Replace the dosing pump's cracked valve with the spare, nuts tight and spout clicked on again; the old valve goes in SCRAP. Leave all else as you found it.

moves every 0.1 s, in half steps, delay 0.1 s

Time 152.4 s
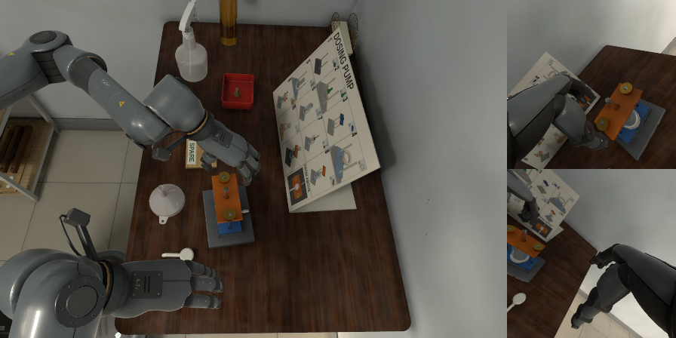C563 R476640271506600500599494509096t517487622i529603624m506607625r482607621e444604179 L493664329500600500404500528075t517499623i528408624m506408624r483408621e397636387

L498502496e510562476
Le512580464
L501504497501502502500e515580456
Le516574450
L498502496e515572444
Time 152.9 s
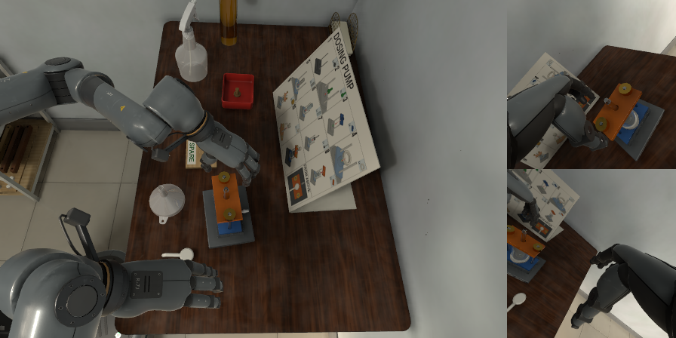C563 R476640271506600500599494509096t517487622i529603624m506607625r482607621e444604179 L494664329500600500404500528075t517499623i528408624m506408624r483408621e400655378

L498502496e514566438
L498502496e515560431
Le516552425
L500500496e517546422
L500502496501502502500e515536423
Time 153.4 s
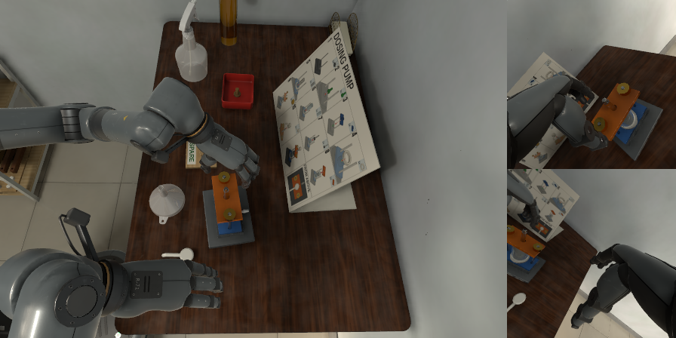C563 R476640271506600500599494509096t517487622i529603624m506607625r482607621e444604179 L493664330500600500404500527075t517499623i528408624m506408624r483408621e404671359

Le509520450
hold
hold
L494502501502496499500
L489504501502490499500
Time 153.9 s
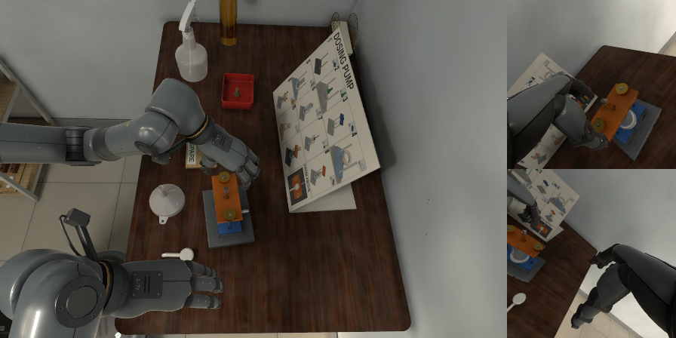C563 R476640271506600500599494509096t517487622i529603624m506607625r482607621e444604179 L493664329500600500404500527075t517499623i528408624m506408624r483408621e405674352

L488506502502488499500
L490504503500492500500
L494504501500496500500
L498502501
hold
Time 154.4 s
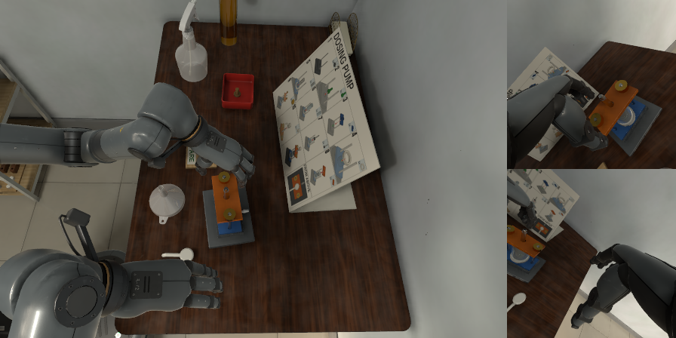C563 R476640271506600500599494509096t517487622i529603624m506607625r482607621e444604179 L491665330500600500402500520075t517499623i528408624m506408624r483408621e403676352

hold
L502510504500498500500
L502522508
L502526508500498500500
L501522506500498500500
hold
